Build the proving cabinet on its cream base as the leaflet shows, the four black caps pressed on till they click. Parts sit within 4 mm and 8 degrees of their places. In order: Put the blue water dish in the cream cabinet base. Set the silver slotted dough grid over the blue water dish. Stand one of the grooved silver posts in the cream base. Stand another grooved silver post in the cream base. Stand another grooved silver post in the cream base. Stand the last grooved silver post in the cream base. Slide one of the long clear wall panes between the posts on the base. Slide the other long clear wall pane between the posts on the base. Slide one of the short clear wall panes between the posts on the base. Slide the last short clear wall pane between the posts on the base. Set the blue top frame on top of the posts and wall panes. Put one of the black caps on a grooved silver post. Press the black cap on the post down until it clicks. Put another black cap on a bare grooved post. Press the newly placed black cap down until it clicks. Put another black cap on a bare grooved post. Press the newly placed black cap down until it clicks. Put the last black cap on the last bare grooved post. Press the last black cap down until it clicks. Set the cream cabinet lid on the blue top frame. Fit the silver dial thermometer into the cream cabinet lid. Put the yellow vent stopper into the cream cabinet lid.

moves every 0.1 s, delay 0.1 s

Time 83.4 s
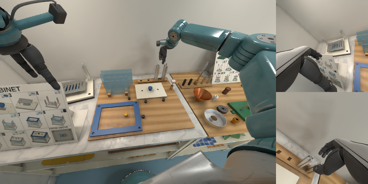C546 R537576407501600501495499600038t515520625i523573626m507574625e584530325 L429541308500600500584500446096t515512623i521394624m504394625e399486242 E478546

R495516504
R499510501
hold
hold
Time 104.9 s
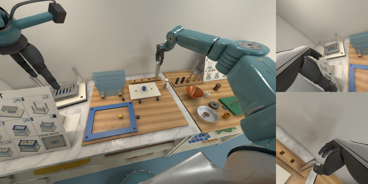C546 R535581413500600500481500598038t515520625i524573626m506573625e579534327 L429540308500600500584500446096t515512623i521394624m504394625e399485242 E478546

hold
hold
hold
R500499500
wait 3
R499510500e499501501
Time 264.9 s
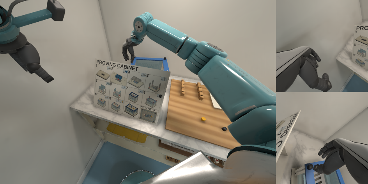C546 R483567391500600500435500576032t515523625i524570626m506571625e555537331 L430540308500600500584500446030t516484607i516422607m506456574e396491246 E478546

R506506490
hold
R500500500499500500500
hold
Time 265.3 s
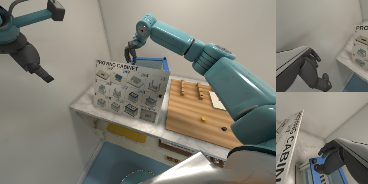C546 R486569387500600501438500579032t515523624i524570626m506571625e561538331 L430540308500600500584500446030t516484607i516422607m506456574e395491246 E478546

R500500500
B499499499
B495497492
B488492480
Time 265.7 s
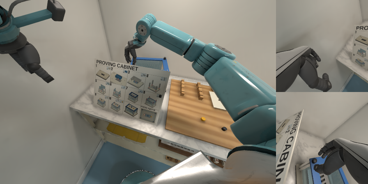C546 R486569387500600500438500579032t515523624i524570626m506571625e561538331 L430540308500600500584500446030t516484607i516422607m506456574e396491246 E478546

B479487465
B471482453
B465479442
B460476435
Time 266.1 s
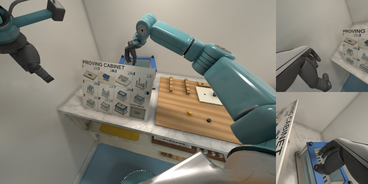C546 R486569387500600500438500579032t515523624i524570626m506571625e561538331 L430540308501600500584499446030t516484607i516422607m506456574e396491246 E478546

B457475430
B456474428
B457475430
B460477435
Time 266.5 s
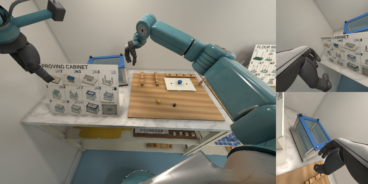C546 R486569387500600500438500579032t515523624i524570626m506571625e561538331 L430540308500600500584500446030t516484607i516422607m506456574e395491246 E478546

B465479442
B472483452
B479487465
B487492478
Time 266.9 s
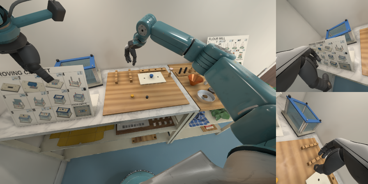C546 R486569387500600500438500579032t515523624i524570626m506571625e560539331 L429540308500600500584500446030t516484607i516422607m506456574e395491246 E478546

hold
hold
hold
hold
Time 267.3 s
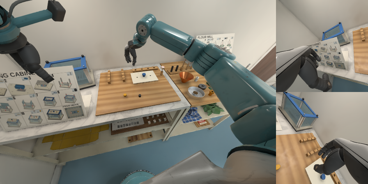C546 R486569387500600500438500579032t515523624i524570626m506571625e561538331 L430540308500600500584500446030t516484607i516422607m506456574e396491246 E478546

hold
hold
hold
R503509495500501500500
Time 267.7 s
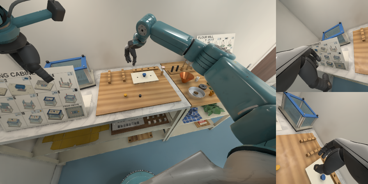C546 R486569387500600500438500579032t515523624i524570626m506571625e561538331 L430540308500600500584500446030t516484607i516422607m506456574e395491246 E478546

R507519488500503500500
R512529482500504500500
R514536478500505500500
R515541475500506500500
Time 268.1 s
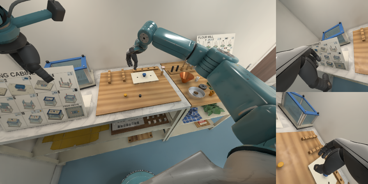C546 R489576382500600500441500581032t515523624i524570626m506571625e567542330 L430540308500600500584500446030t516484607i516422607m506456574e395491246 E478546

R516543473500506500500
R515542474499506500500
R514539476499505500500e519514491
R512532480500504500500
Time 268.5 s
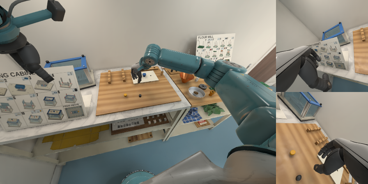C546 R495594372500600500449500586032t515523624i524570626m506571625e577551327 L430540308500600500584500446030t516484607i516422607m506456574e395491246 E478546

R510526484500504500500
R507520488
R505513492499501500500
R503506496
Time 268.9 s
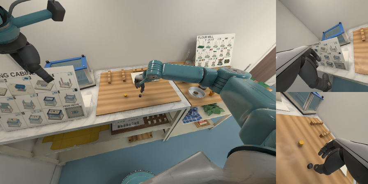C546 R500605364500600500453500588032t515523624i524570626m506571625e582556324 L430540308500600500584500446030t516484607i516422607m506456574e395491246 E478546

R501502499500501500500
hold
hold
hold
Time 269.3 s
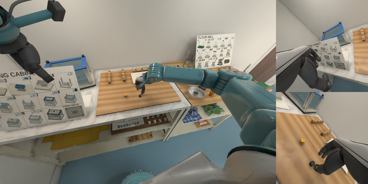C546 R500607363500600500454500589032t515523624i524570626m506571625e583557323 L430540308500600500584500446030t516484607i516422607m506456574e395491246 E478546

hold
R499500501
hold
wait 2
R500508500
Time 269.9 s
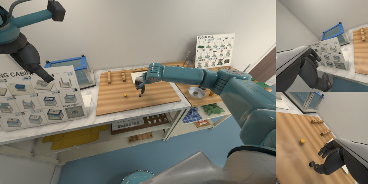C546 R500607364500600500454500589032t515523624i524570626m506571625e583557323 L430540308500600500584500446030t516484607i516422607m506456574e395491246 E478546

R500517500
R500522500
R500522500t500502500i500496500m500497500
R500518500t500504500i500494500m500495500
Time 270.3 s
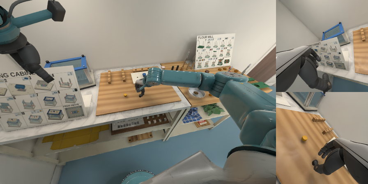C546 R500614364500600500454500589032t515523624i524570626m506571625e583559323 L430540308500600500584500446030t516484607i516422607m506456574e395491246 E478546

R500513499t500504500i500494500m500495500
R501507500t500504500i500494500m500495500
Rt500504500i500494500m500495500
Rt499504500i500494500m500495500
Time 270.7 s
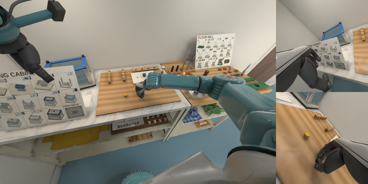C546 R500619364500600500454500589020t516528624i524562626m506564626e582562322 L430540308500600500584500446030t516484607i516422607m506456574e395491246 E478546

Rt499504500i500494500m500495500
Rt500504500i500494500m500495500
Rt500502500i500493499m500494499
Ri499497499m500499499
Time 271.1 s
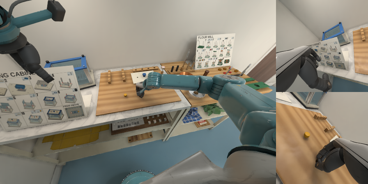C546 R500619364500600500454500589011t515531625i524556626m506559626e582562322 L430540308500600500584500446030t516484607i516422607m506456574e395491246 E478546

Rt501507498i499497498m500498498
Rt501512496i499497498m500497498
Rt501512496i499496498
R499498500t501511497i499495498m500495498
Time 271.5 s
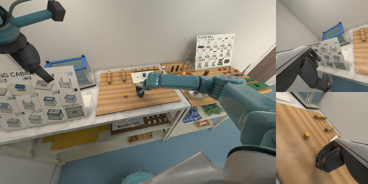C546 R500619364500600500454500589009t515533624i524555625m506559625e582562322 L430540308500600500584500446030t516484607i516422607m506456574e395491246 E478546

R499487501i498494498
R499474503e499485505
R497463509500503499500
R494456515500506499500
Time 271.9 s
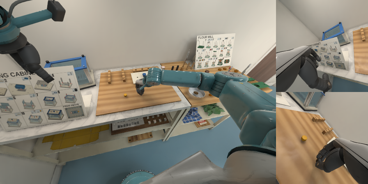C546 R500611365500600500455500589009t515533624i524555625m506558625e582559323 L430540308500600500584500446030t516484607i516422607m506456574e395491246 E478546

R492452520500508500500
R492452524500509500500
R491452525500509500500
R491454524500508500500
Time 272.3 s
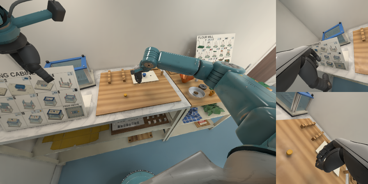C546 R497591374500600500466500594009t515533624i524555625m506558625e576551327 L430540308500600500584500446030t516484607i516422607m506456574e395491246 E478546

R492459521501507500500e480478507
R493465517501507500500
R495472514500506500500
R496479510500504500500
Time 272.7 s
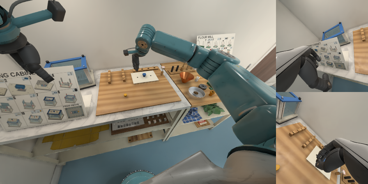C546 R493574382500600500476500597009t515533624i524555625m506558625e567542330 L430540308500600500584500446030t516484607i516422607m506456574e396491246 E478546

R498488506
hold
hold
hold
B503501504
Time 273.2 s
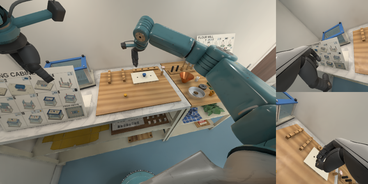C546 R493570384500600500478500598009t515533624i524555625m506558625e563540331 L430540308500600500584500446030t516484607i516422607m506456574e395491246 E478546

B511504516
B521509533
B531513548
B539516558
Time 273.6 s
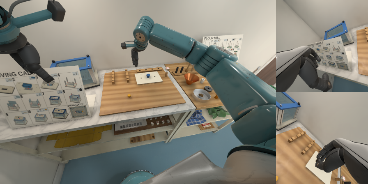C546 R492570384500600500478500598009t515533624i524555625m506558625e562540331 L429540308500600500584500446030t516484607i516422607m506456574e395491246 E478546

B542518564
B542519565
B539517560
B532514551
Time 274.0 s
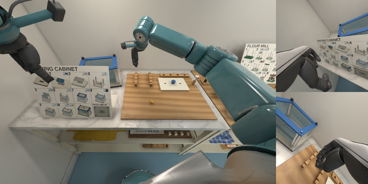C546 R493570384500600500478500598009t515533624i524555625m506558625e563540331 L430540308500600500584500446030t516484607i516422607m506456574e395491246 E478546

B523510537
B513505521
Ri499495498
hold
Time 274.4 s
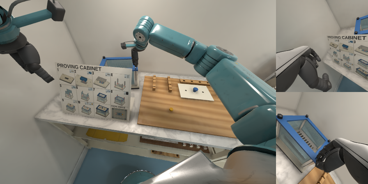C546 R493570384500600500478500598009t515533624i524555625m506558625e564540331 L430540308501600500584499446030t516484607i516422607m506456574e396491246 E478546

hold
hold
hold
hold
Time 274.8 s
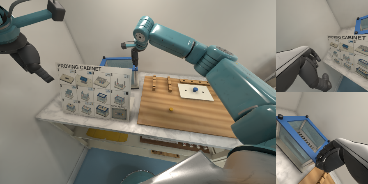C546 R493570384500600500478500598009t515533624i524555625m506558625e563540331 L430540308500600500584500446030t516484607i516422607m506456574e395491246 E478546

hold
R500493509500504500500
R499489518500507500500
R499499519500507500500
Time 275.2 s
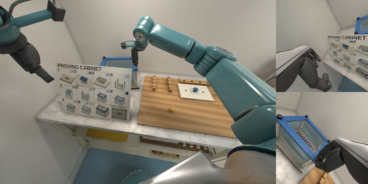C546 R493569386500600500480500598009t515533624i524555625m506558625e562539331 L430540308500600500584500446030t516484607i516422607m506456574e395491246 E478546

R500514514500506500500
R500520508
R500518503
R500510500
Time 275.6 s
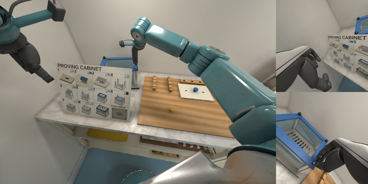C546 R492573392500600500489500599009t515533624i524555625m506558625e558540331 L430540308500600500584500446030t516484607i516422607m506456574e395491246 E478546

hold
hold
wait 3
R501500499
hold
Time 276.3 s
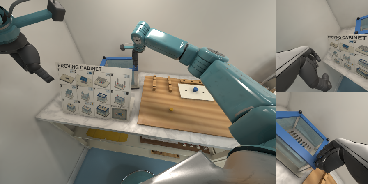C546 R492575392500600500488500599009t515533624i524555625m506558625e558541331 L430540308500600500584500446030t516484607i516422607m506456574e395491246 E478546

hold
hold
R500501500
R499504500
R499505500
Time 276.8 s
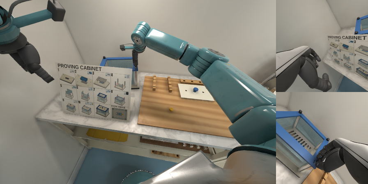C546 R493575391500600500488500599009t515533624i524555625m506558625e558542331 L430540308500600500584500446030t516484607i516422607m506456574e395491246 E478546

R499506500i499496499
R500506499
R500506499
R500505500t500507498i499497499m500497499
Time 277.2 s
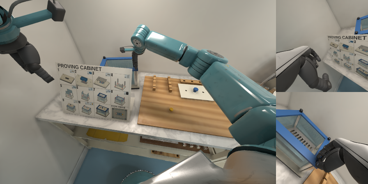C546 R492578391500600500488500599009t515533624i524556626m506559625e558543331 L430540308500600500584500446030t516484607i516422607m506456574e395491246 E478546

hold
hold
hold
Rt500504499i500498499m500497499
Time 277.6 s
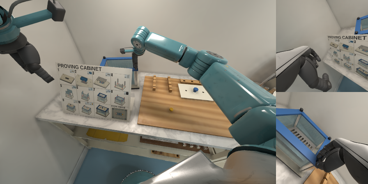C546 R492579391500600500488500599009t515533624i524556626m506559625e558543331 L430540308500600500584500446030t516484607i516422607m506456574e395491246 E478546

Rt500501500i500499500m500499500
Rt500499500i500501500m500501500
Rt500499500i500502500m500502500
Rt500498500i500503500m500502500
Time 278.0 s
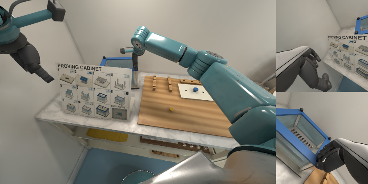C546 R492579391500600500488500599012t515531624i524557626m506560626e558543331 L430540308500600500584500446030t516484607i516422607m506456574e395491246 E478546

Rt500497500i500503500m500503500
Rt500493500i499510500m500507500
Ri500510500m500508500
hold
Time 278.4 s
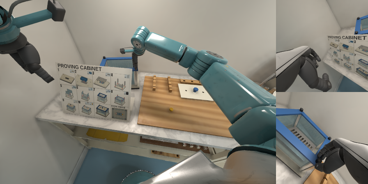C546 R492579391500600500488500599023t515527624i524564626m506566626e558543331 L430540308500600500584500446030t516484607i516422607m506456574e395491246 E478546

hold
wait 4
R500499500
R500496500
R500492501
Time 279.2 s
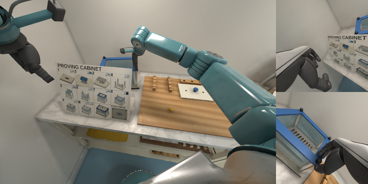C546 R492579391500600500488500599030t515524624i524569626m506570626e559543331 L430540308500600500584500446030t516484607i516422607m506456574e395491246 E478546

R500490502
R500491505
R500493510
R500496513
